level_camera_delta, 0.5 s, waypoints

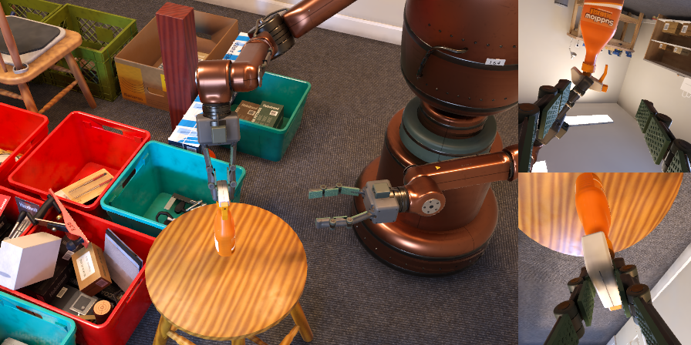R -84 1019 922, 5 89 -46, 99 1 13, 23. L 147 1075 916, -99 0 -13, 13 -1 -99, 82. Camera 1776, 0 72 69, 100 0 0

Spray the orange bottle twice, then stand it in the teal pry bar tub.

R624498501499499499489 L500500500
